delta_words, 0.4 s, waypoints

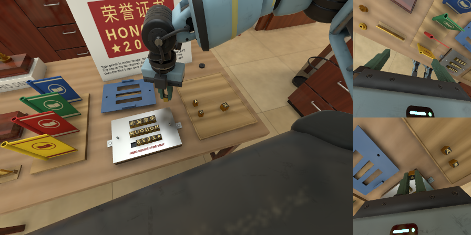R -36 354 308, 0 100 1, 98 0 -20, 15. L -437 193 105, 0 100 0, 85 0 53, 110. Base. Head -20 58. Camera 427, 0 85 53, 100 0 0

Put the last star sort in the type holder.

R left 36 down 1 near 54 ccw 40 close 5 L right 0 E500500
